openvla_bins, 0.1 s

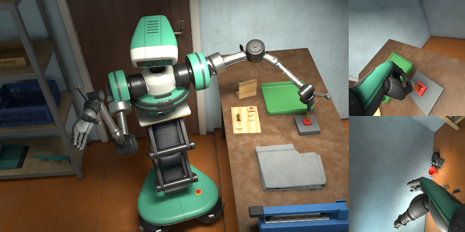R -327 65 1491, 45 42 -79, -73 68 -6, 96, tips 15 -12 123, 21 106 124, 4 106 125, -13 107 122, -28 104 102. L 709 -38 2102, 12 75 65, -39 64 -66, 4, tips 16 -34 124, 16 -60 125, 7 -44 69, -10 -40 61, -21 -40 55. Base. Camera 1574, -10 -74 -67

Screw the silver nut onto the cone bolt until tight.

128 128 128 128 128 128 255 128 128 128 128 128 128 128 128 128 128 128 128 128 128 128 128 128 129 129 138 137 0 128 128 128 128 128 128 128 128 128 128 128 128 128 128 128 128 128 128
